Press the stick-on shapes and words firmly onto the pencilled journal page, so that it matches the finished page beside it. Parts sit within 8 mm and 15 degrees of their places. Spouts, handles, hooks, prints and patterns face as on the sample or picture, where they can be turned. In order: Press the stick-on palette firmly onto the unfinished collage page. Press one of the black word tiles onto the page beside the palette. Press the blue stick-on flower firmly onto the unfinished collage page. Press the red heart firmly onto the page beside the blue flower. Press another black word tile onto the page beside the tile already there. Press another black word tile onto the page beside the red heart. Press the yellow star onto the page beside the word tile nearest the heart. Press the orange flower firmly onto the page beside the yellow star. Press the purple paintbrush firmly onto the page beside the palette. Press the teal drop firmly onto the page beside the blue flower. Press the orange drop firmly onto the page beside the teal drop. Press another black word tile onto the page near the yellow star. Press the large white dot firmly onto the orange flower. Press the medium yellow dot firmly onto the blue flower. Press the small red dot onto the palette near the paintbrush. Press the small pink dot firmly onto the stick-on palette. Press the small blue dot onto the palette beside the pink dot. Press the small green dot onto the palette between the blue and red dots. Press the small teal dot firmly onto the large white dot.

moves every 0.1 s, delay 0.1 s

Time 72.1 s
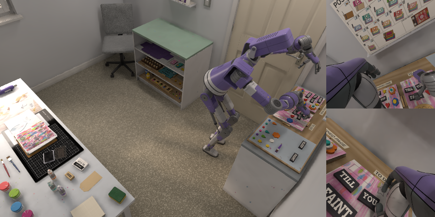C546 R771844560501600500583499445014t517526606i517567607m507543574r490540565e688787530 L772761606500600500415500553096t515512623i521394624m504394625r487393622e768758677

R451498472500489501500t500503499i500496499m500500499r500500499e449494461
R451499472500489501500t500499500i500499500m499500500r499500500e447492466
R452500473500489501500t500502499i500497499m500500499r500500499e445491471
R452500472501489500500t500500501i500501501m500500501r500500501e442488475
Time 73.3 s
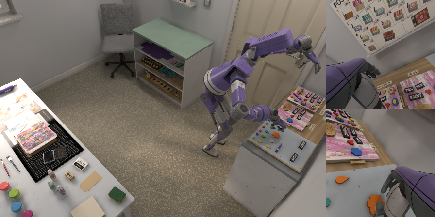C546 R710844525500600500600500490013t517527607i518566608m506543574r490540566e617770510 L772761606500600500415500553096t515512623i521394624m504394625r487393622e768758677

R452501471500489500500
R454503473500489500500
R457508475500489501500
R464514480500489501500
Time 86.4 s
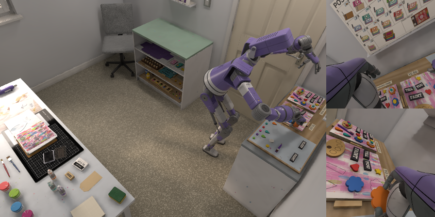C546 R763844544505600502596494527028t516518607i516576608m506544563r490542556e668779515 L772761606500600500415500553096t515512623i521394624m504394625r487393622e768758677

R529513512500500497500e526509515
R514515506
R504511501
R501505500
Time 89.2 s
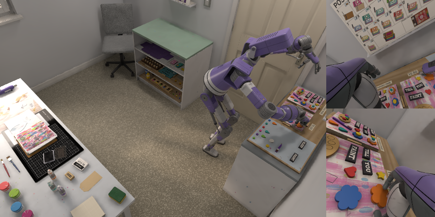C546 R768851546501600500596499527033t515513610i515579610m506543574r490541565e676782520 L772761606500600500415500553096t515512623i521394624m504394625r487393622e768758677

Ri500501501
R499505500i500502501
R499504500
R498497499500501501500
R495489497500503501500t501502497i501498499r500500501
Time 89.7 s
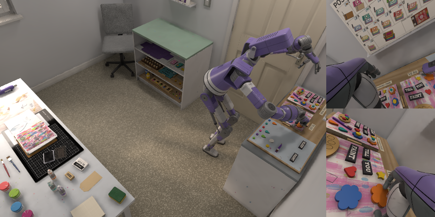C546 R767850546501600500596499526034t515514610i515581610m506543574r490541565e676782519 L772761606500600500415500553096t515512623i521394624m504394625r487393622e768758677

R487484487500509501500t501508497i501491498e484486488
R476483476500515500500t502512497i502488498
R466488468500518500500t501510499i501490499
R462494464500518500500t501508500
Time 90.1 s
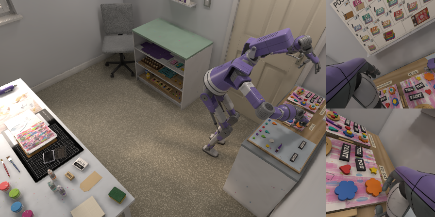C546 R757844536501600500600499505016t517525606i517568608m506543574r490541566e665777513 L772761606500600500415500553096t515512623i521394624m504394625r487393622e768758677

R460499462500518501500t500498500i500499499
R460500462500519501500i500497499m500500499r500500498
R460501463500519500500t500497500i500498501m500500501r500499500e459495493
R460501463500518500500t500503500i500498501m500500501e460493495
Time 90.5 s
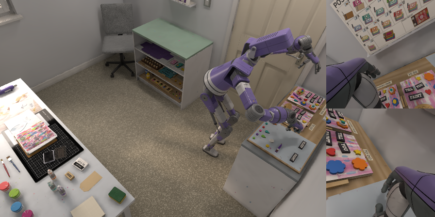C546 R742844521501600500598499481017t517523606i517566607m506543573r490540565e647776509 L772761606500600500415500553096t515512623i521394624m504394625r487393622e768758677

R460501463500518500500t500504500r500500501e462493497
R460501462500518501500t500501499i500499499
R460501462500518501500t500502499i501497498m500500498r500501498
R461502462500519500500t500499500i500499500m499500500r500500499
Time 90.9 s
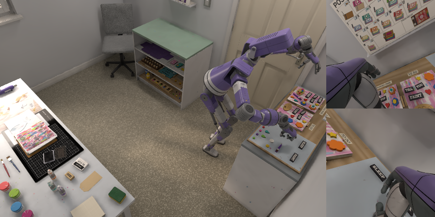C546 R725844505500600500590500456013t517526606i518565607m506543574r490540566e631773508 L772761606500600500415500553096t515512623i521394624m504394625r487393622e768758677

R465508466500519500500t500502500i500498500m500500499r500500499
R470514471500518500500i499502501m500500501r500500501
R482518482500515500500i500502500
R492518492500512501500
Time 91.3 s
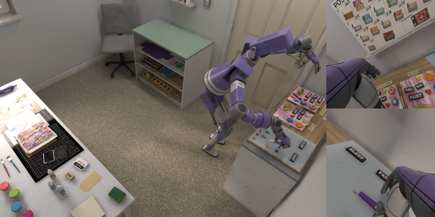C546 R712850493501600500574500433011t517528606i518565608m506543574r490540566e623774509 L772761606500600500415500553096t515512623i521394624m504394625r487393622e768758677

R499511499
R500504500500502500500
hold
hold
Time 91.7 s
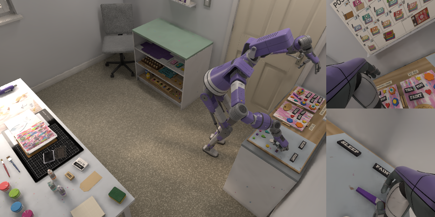C546 R712852493501600500571500430011t517528606i518566607m506543574r490540566e624775509 L772761606500600500415500553096t515512623i521394624m504394625r487393622e768758677

R500506501
R500512502
R500514502
R500512500
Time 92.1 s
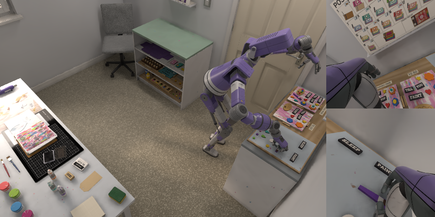C546 R712856494500600500572500430011t517528606i518566607m506543574r490541566e625777510 L772761606500600500415500553096t515512623i521394624m504394625r487393622e768758677

R500508500
R500505500
hold
hold
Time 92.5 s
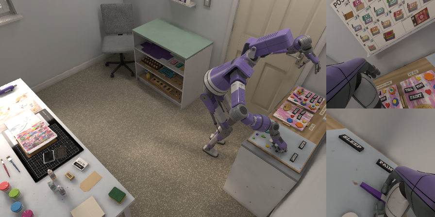C546 R712858493501600500572500430011t517529606i518565607m506543574r490541566e626778510 L772761606500600500415500553096t515512623i521394624m504394625r487393622e768758677

Rt501502501i500498501
Rt500504501i500496501
hold
Rt500503500i500495501
Rt500502500i500495501
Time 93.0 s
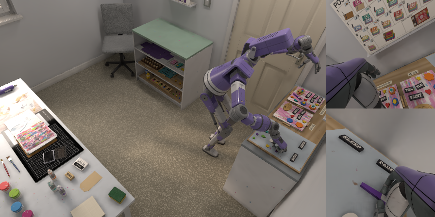C546 R712858493501600500572500430005t517532607i518562608m506543574r490541566e626778510 L772761606500600500415500553096t515512623i521394624m504394625r487393622e768758677

Rt500502500i500495500
R499502501500500501500t500498499i500499499
Rt501501498i501498498m500500499r500500499
Rt501504497i501496497m500500497r500500497
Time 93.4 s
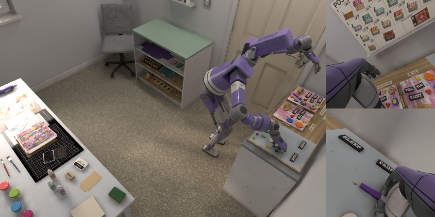C546 R712858493500600500572500430005t517532606i518559607m506543574r490541566e626778510 L772761606500600500415500553096t515512623i521394624m504394625r487393622e768758677

Ri501496499
R500501500t500504499i500495499m500500497r500500497
Rm500500497r500500497
R500499500t500504498m500500497
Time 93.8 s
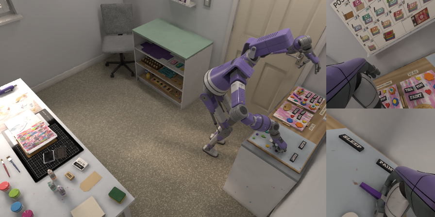C546 R712858494500600500572500430003t518533606i518559608m506543569r490541561e626778510 L772761606500600500415500553096t515512623i521394624m504394625r487393622e768758677

R500493500500499500500i501495498m500500497r500500497e499493499
R501484501500497500500
R504474508500492500500m500500497r500501497
R508469517500486500500
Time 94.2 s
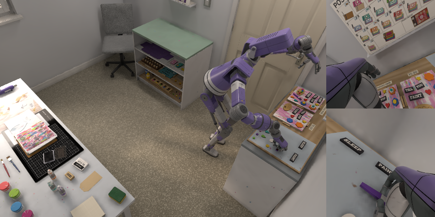C546 R713852495500600500575500434003t518533606i518559608m506543567r490541558e624774509 L772761606500600500415500553096t515512623i521394624m504394625r487393622e768758677

R515474530500483500500m500500497r500501498
R521483541500483500500
R524493547500483500500
R525497550500482500500m500501499r500501499e523504497
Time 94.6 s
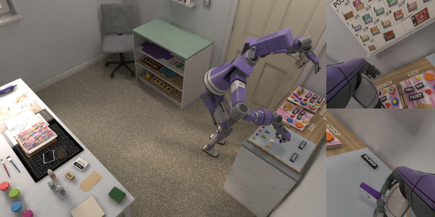C546 R722844513500600500591500458003t518533606i518559608m506543564r490542556e627774509 L772761606500600500415500553096t515512623i521394624m504394625r487393622e768758677

R524500549500483500500
R524500547500483500500
R524500548501483500500
R524500549501483500500
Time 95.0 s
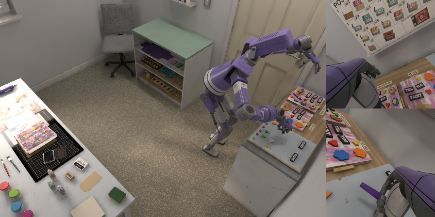C546 R731844531500600500598500479004t518533606i518559608m506544563r490543556e639777508 L772761606500600500415500553096t515512623i521394624m504394625r487393622e768758677

R524500548500483500500e535505503
R524500548500483500500e537504505
R524500547500483500500e537504507
R524500549501483500500e539505510
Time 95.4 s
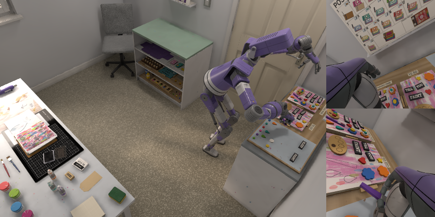C546 R741844551500600499600500503004t518533606i518559608m506544563r490543556e654779510 L772761606500600500415500553096t515512623i521394624m504394625r487393622e768758677

R524501548500483500500e540505512
R523502548500483500500e540504515
R521505543500483500500e536504516
R519508538501483499500e531504516
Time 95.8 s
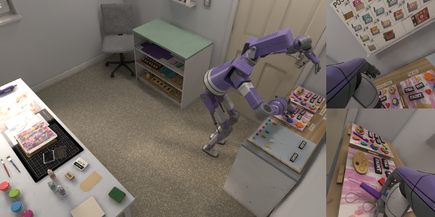C546 R750845571500600499596501528004t518533606i518559608m506544563r490543556e671781517 L772761606500600500415500553096t515512623i521394624m504394625r487393622e768758677

R512513524501486499500
R506514512500489500500
R502509503500494500500
hold
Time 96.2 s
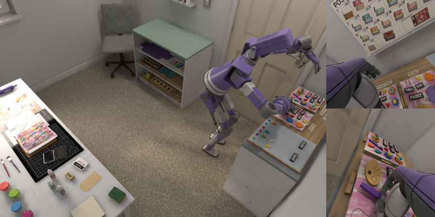C546 R754850578500600500590500544004t518533606i518559608m506544563r490543556e677782520 L772761606500600500415500553096t515512623i521394624m504394625r487393622e768758677

R500501499
hold
hold
hold
R500504500
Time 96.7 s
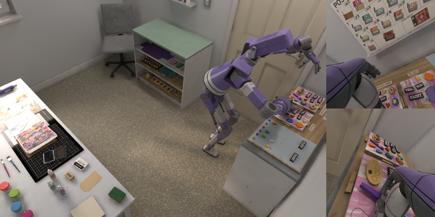C546 R754850578500600500590500544004t518533606i518559608m506544563r490543556e677782520 L772761606500600500415500553096t515512623i521394624m504394625r487393622e768758677

R500508499
R500509499
R500507500t500503499i501495498
Rt500501499i500498499
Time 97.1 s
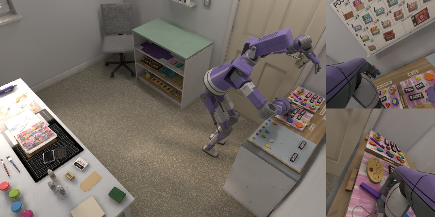C546 R754853578500600500590500544004t518533606i518559608m506544563r490543556e677784521 L772761606500600500415500553096t515512623i521394624m504394625r487393622e768758677

Rt500499500i500501500
Rt500498500i500502500
Rt500497500i500503500
Rt500497500i500503500
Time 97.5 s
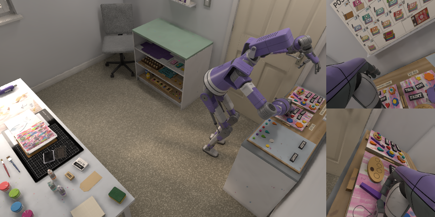C546 R754853578500600500590500544007t518531606i518561607m506544563r490543556e677784521 L772761606500600500415500553096t515512623i521394624m504394625r487393622e768758677

hold
Rt500501500i499502501
R500499500t500501500i499502501
R500493500
R501487500
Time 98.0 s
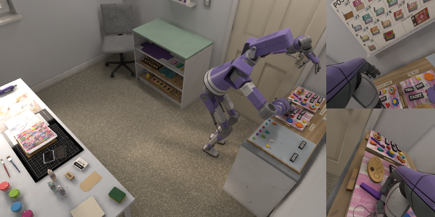C546 R754852578500600500590500544009t518530606i518564608m506544563r490543556e677784521 L772761606500600500415500553096t515512623i521394624m504394625r487393622e768758677

R504489502m500499504r500499504
R507496503m500500506r500498506
R506503503m500500506r500497507
R503506502m500500506r500499505
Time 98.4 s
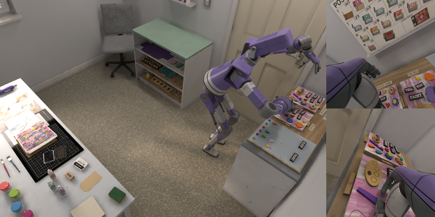C546 R756850579500600500590500544009t518530606i518564608m506544569r490540562e679783521 L772761606500600500415500553096t515512623i521394624m504394625r487393622e768758677

R501508500m500500505r500500504
R500507500m500500504
R499505500
hold
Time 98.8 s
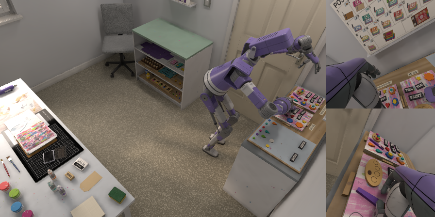C546 R756852579500600500590500544008t518531605i518564608m506544574r490540565e679784522 L771761606500600500415500553096t515512623i521394624m504394625r487393622e768758677

R500504500t500499502
hold
R500503500t500498503
R499496499
R496488497t500495503i500502500e497489494
R486481487t499493501i499504499
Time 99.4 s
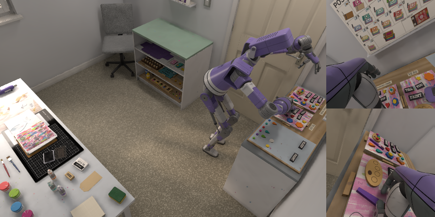C546 R756851579500600500590500544009t518530607i518564608m506544574r490540565e679782521 L772761606500600500415500553096t515512623i521394624m504394625r487393622e768758677

R473480477t500496499
R462486468500501500500i500502500
R457494464t500501499
R457499462
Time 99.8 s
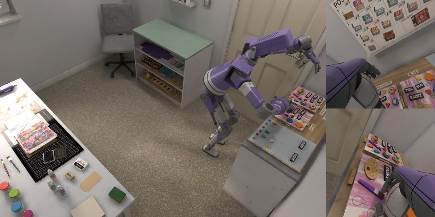C546 R744844568501600500590500543016t517525607i517568608m506544574r490540565e662777512 L772761606500600500415500553096t515512623i521394624m504394625r487393622e768758677

R456500462500501501500r500500501e446487486
R457501463e447484490
R457500462500501500500
R456501462
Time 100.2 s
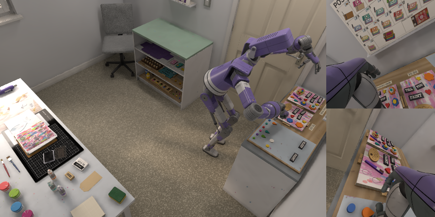C546 R726844552500600499591500542016t517525607i517568608m506544574r490540566e639771507 L772761606500600500415500553096t515512623i521394624m504394625r487393622e768758677

R457503463500501501500
R461508466500501501500
R466513470
R478518481500501500500
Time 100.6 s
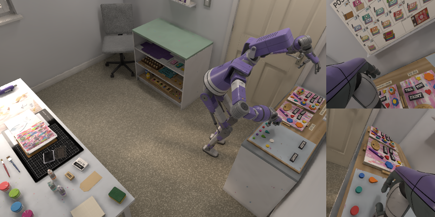C546 R706847536500600500591500540016t517525607i517568608m506544574r490540566e619768510 L772761606500600500415500553096t515512623i521394624m504394625r487393622e768758677

R491519492
R498512498
R500504499
hold
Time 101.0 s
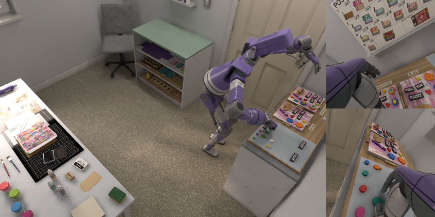C546 R704852534500600500592500540016t517526607i517568608m506544574r490540566e618769510 L772761606500600500415500553096t515512623i521394624m504394625r487393622e768758677

hold
R501506500
R501513500
R501515500
R500512499
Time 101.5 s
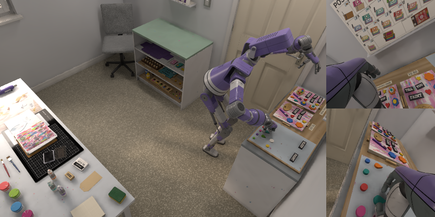C546 R704855534500600500592500540016t517526607i517568608m506544574r490540566e620771510 L772761606500600500415500553096t515512623i521394624m504394625r487393622e768758677

R500508500
R500504500
R500502500
hold
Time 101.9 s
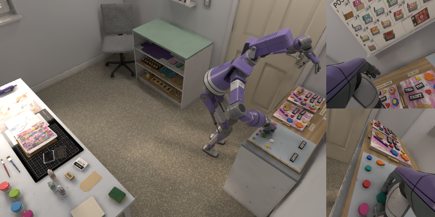C546 R704858534501600500592500540015t517525606i517568607m506544574r490540566e621772510 L772761606500600500415500553096t515512623i521394624m504394625r487393622e768758677

R499502500500500501500t500505500i500496501
hold
Ri500495500
R499502499t500498500i501495501
Rt500498500i500499500
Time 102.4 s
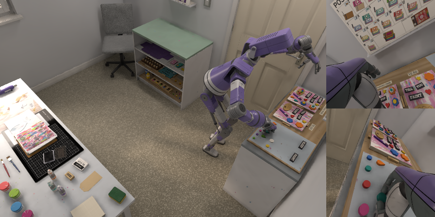C546 R705858534500600500592500540010t517528607i518563608m506544574r490540566e621772510 L772761606500600500415500553096t515512623i521394624m504394625r487393622e768758677

Rt500502499i500498499m500500498r500500498
R499501499m500500497r500500497
R499500499t501505498i501497499m500500497r500500497
R499495500m500500497r500500497
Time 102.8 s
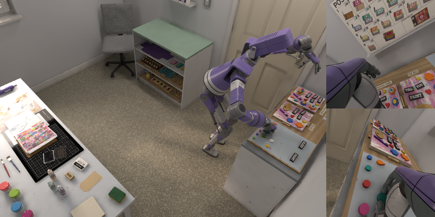C546 R704858534500600500592500540009t517530606i518563607m506544571r490540563e621772510 L772761606500600500415500553096t515512623i521394624m504394625r487393622e768758677

R500487500t501503499m500500497r500500497
R505478504500500499500i500496499m500500497r500500497
R513469511501500499500e503490498
R523471521501500499500m500500497r500501497
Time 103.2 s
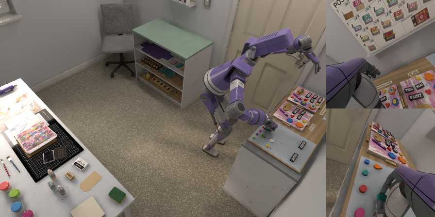C546 R706849536501600500592499540008t518530606i518563608m507544568r490541560e620769509 L772761606500600500415500553096t515512623i521394624m504394625r487393622e768758677

R534480530501500499500
R540490536501500499500
R542496537501500498500m500501498r500501499
R542499537
